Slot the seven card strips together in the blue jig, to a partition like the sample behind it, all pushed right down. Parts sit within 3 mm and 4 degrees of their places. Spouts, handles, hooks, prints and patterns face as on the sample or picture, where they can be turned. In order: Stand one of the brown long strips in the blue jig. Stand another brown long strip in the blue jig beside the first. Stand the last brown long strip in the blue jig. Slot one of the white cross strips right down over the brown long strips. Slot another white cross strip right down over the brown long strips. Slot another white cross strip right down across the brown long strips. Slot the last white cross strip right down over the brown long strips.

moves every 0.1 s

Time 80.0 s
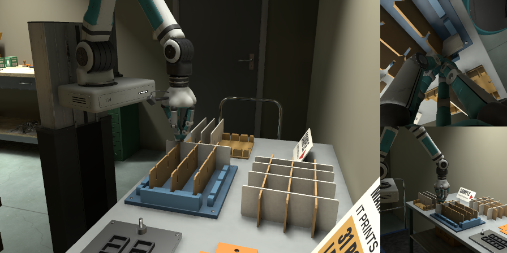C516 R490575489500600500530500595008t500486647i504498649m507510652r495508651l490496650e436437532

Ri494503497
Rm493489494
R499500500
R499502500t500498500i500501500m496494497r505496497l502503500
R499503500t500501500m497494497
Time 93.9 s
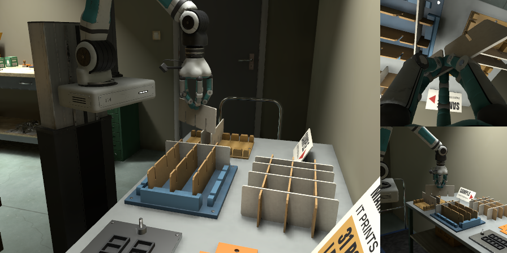C516 R502555501501600503581497559010t500490645i511496648m508512647r492512647l489496648e429434542

R496499467499480500500
R496499467499480500500
R496499467500480500500i496505497
R496500467500481500500
R497502467500481500500
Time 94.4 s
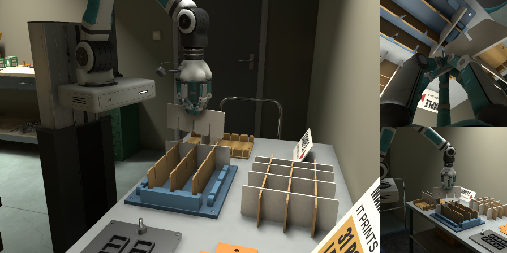C516 R501555484501600503555497584010t500490645i511496648m508512647r492512647l489496648e434436535

R497506469500480500500
R496510473500481500500
R497512483500487499500
R498511493500493499500
R498507499t500502499
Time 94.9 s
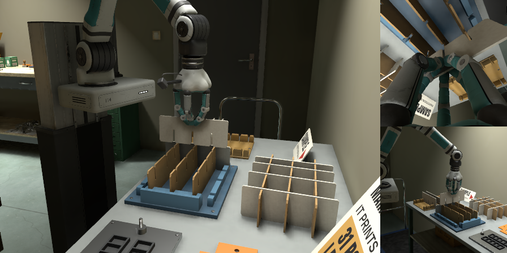C516 R500560472500600504530496595010t500490645i511496648m508512647r492512647l489496648e438440527

R499502501
hold
hold
R499500500501500499500
R499502500503501499500l503505497
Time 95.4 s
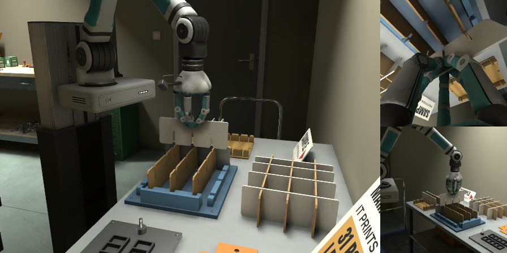C516 R500561473501600504529495595010t500490645i511496648m508512647r492512647l489496648e439440527

R499506499
R499509499
R499508500i497505497
R499507501
R499506501
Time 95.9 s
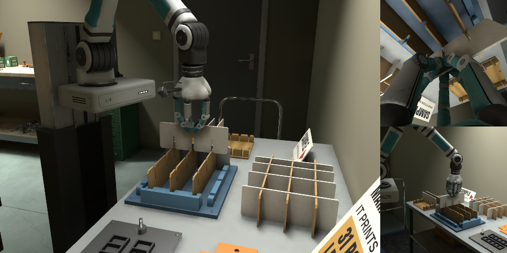C516 R500565472501600507530493595010t500490645i511496647m508512647r492512647l489496647e440441524

R499505500
R499504500
R498504500
R498505500
R498506500
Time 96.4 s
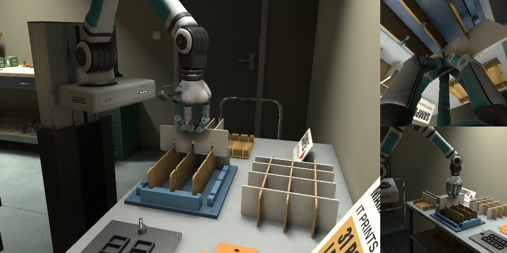C516 R500568472501600506530493595010t500490645i511496647m508512647r492512647l489496647e441442523

R498506500i497505498
R498505500
R498506501
R498506501
R498506500i497506498l503505498
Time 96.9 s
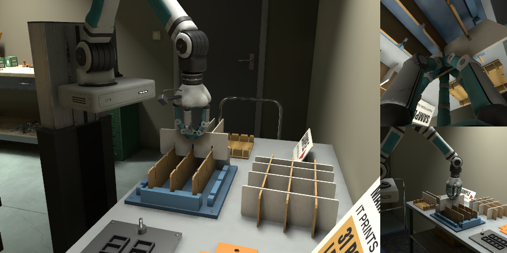C516 R500570472501600507530493595010t500490645i511497647m508512647r492512647l489497647e442443522

R499505500t500501499
R499505501
R498505501
R498506500
R498506500
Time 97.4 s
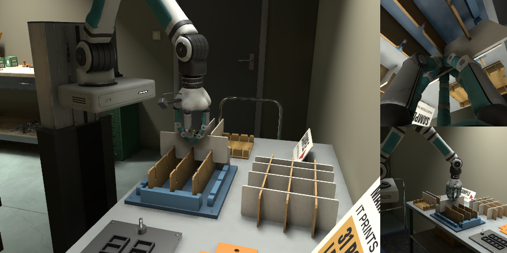C516 R500573472501600507530493595011t500490645i511497648m508513647r492513647l489497647e443444521

R498506500
R498506501
R499507501
R499508500
R498508500
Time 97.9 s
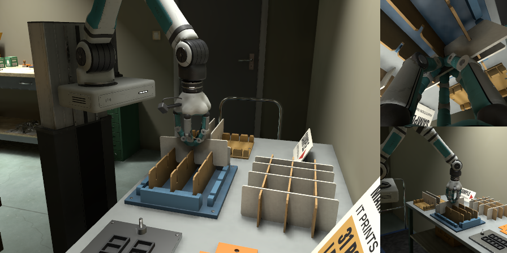C516 R500576472501600507530493595011t500490645i511497648m508513647r493513646l490497647e445445520

R499507500l502505498
R500506500i497505497
hold
hold
R500501500t500501499
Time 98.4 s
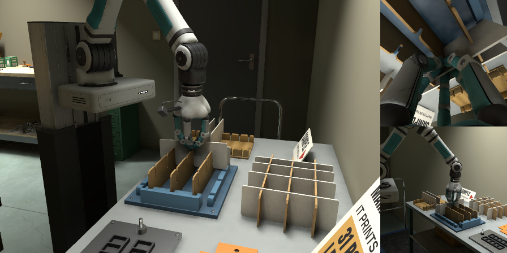C516 R500578472501600507530493595011t500490645i511497647m508513647r493513647l489497647e445445519

Rl502505498
Rt500498500i500504499m498496498r500496498l499504499
Rt500492501i507501500m501500499r497500499l492502500
Rt500487501i513499500m504504499r495504500l486500501
Rt500487501i514499501m505504500r495504500l486499501
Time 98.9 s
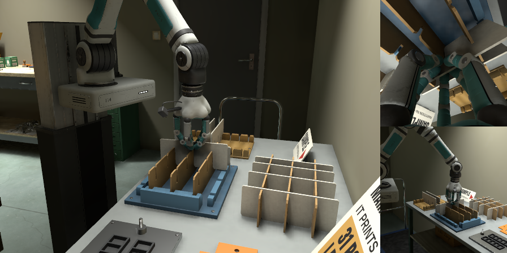C516 R500578472501600507530493595018t500483645i514497647m508515647r491515646l485497646e446445519

Rt500493501i512498501m505504500r495504501l488498501
Ri505498500m503502500r497502500l494497500
R499494500t500501501i500499500r499501500l500498500
R499487500t500501500i498499500l502499500
R499482500t500501500i497499500l503500500
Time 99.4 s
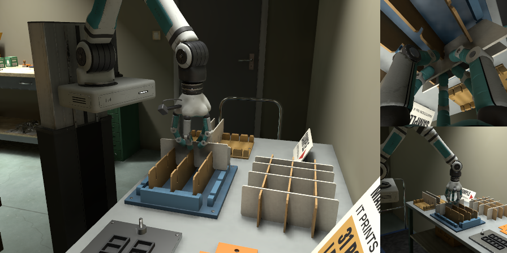C516 R500576472501600507530493595029t500477646i524495647m513518646r487518647l476494647e445444520

R499482500t500499500r501499500
R499487501499500500500t500503500i495501499m497497500r503496500l505501499
R499493502498500500500i494501499m497496500l506501499
R500498504497500500500t500504500r503496500l506501500
R500500504497499501500t500504500i495501500m497496500r503496500l505501500
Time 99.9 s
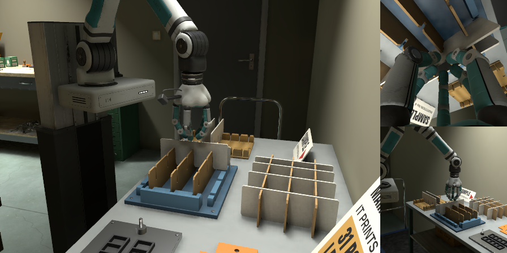C516 R500570473501600504530496595022t500480646i518495647m511515647r489514647l482495647e442442524

R500501504497499501500t500504500i495501500m497496500r503496500l505501500
R499502503497500501500t500504500i495501500m497496500r503495499l506501499
R499504502t500504501i495501500m497496500r504495500l506501500
R499507501t500504501i495502500m497495500r503496500l505501500
R499510500t500505500i495502500m497495500r503496500l505502500
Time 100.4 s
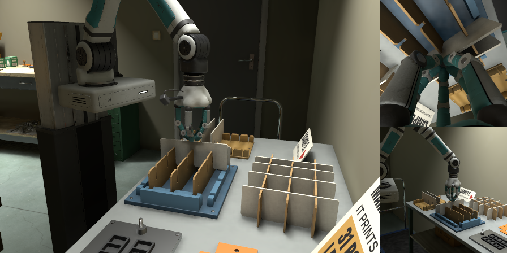C516 R500573474500600500530500595010t500486647i512496647m507510647r493509648l488496647e443442525

R499511500t500506499i494502499m496495499r505494501l506502499
R499511500t500507499i492503501m495493501r505493501l507503502
R499510500t500507499
R498510500t500508499
R498510500t500506497i490503496m493491495r507490495l510503496
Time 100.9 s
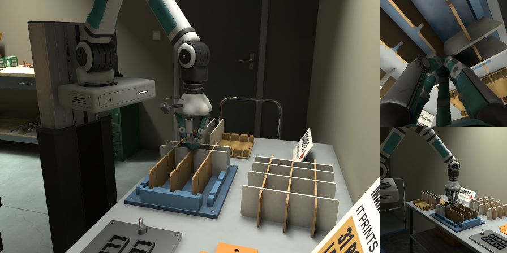C516 R500578474500600500530500595006t500489649i509497651m506509652r494509652l491497651e445444522

R498511501t500508496i488504495m492488494r508488494l511503495
R499511501500500500500i490503495m492489494r508489494l510503495
Rt500508496i490503495m492489494l510503495
Rm491489494r508489494
Rt500507496i491503496
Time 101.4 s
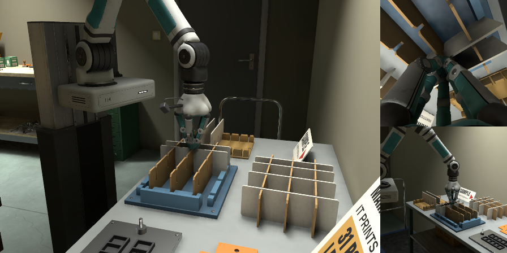C516 R500578474500600499530501595005t500489649i507498651m505508651r493509652l493498651e446444522

R498506500i492503496r508489494l509503496
R498498500l508503496
R499489504501503500500t500506496i494503496m493491495r507490495l506503496
R501480511500510500500t500499497i503500499m497497498r502497497l498501498
R502478519500516500500t500490498i515497499m504507498r494507497l486497499
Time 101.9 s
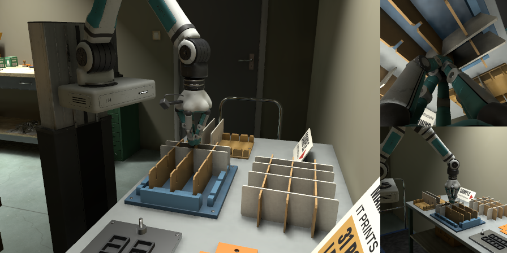C516 R501574476500600500536500593007t500487648i507497651m505509652r493509652l492497651e443442525

R503485526500519500500t500488498i517496496m506509495r493509495l483496496
R505492529500520500500t500490499i516496496m506509495r493509495
R505496530500520500500i510497498r496507497
R505497530501519499500m504504499l496498499
R505498530501519499500i501499500
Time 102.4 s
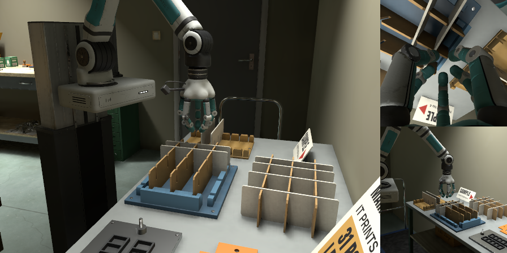C516 R504569491500600500566500575029t500476646i524493647m511518646r486518646l476493647e440439533

R505499530500519500500t500501500m502501500
R505500531500519500500i499500500l501500500
R505499531500519499500i499500500
R504499530501520499500
R504499530501520500500i499500500m501500500
